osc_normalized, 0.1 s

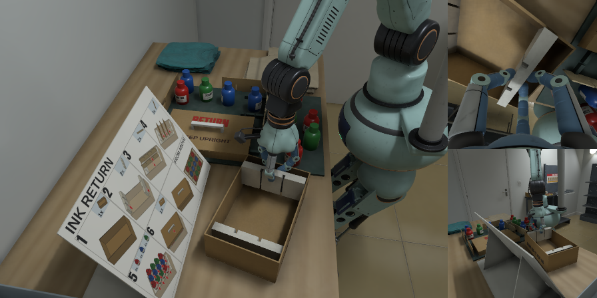R 287 343 99, 0 7 -100, -22 -97 -7, 19, tips 0 -22 147, 11 10 144, -12 10 144. Base. Camera 304 931 732, 13 -71 -69, -98 -17 -1

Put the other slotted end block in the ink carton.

[0.001, 0.004, -0.060, 0.000, 0.000, 0.000, 0.94, 0.000, 0.000, 0.000, 0.000, 0.000, 0.000, 0.002, 0.009, 0.001, 0.000, 0.000, 0.000]
